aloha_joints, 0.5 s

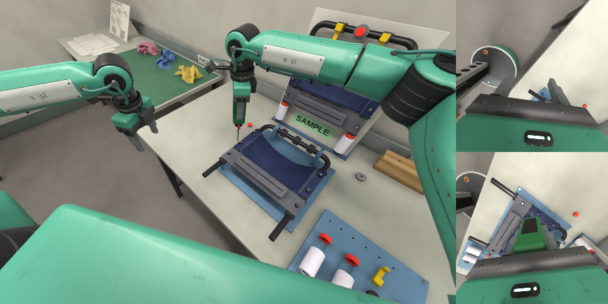R joints 100 1 -94 73 -80 89 -34, 605 109 1079, 1 0 -100, 96 27 0, 42. L joints 114 77 -110 128 -84 89 -41, 429 368 1051, 0 0 -100, 100 -1 0, 72. Torso joints 666. Base. Head 15 51. Camera 128 22 1451, 61 16 -78, 26 -97 0
[1.990, 1.344, -1.923, 2.232, -1.471, 1.561, -0.710, 0.65, 1.741, 0.017, -1.644, 1.275, -1.396, 1.554, -0.598, 0.38, 0.666, 0.000, 0.000, 0.000, 0.262, 0.885]

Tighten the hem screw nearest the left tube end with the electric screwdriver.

[1.989, 1.345, -1.924, 2.231, -1.471, 1.560, -0.711, 0.65, 1.741, 0.031, -1.644, 1.209, -1.397, 1.568, -0.668, 0.29, 0.666, 0.000, 0.000, 0.000, 0.262, 0.885]
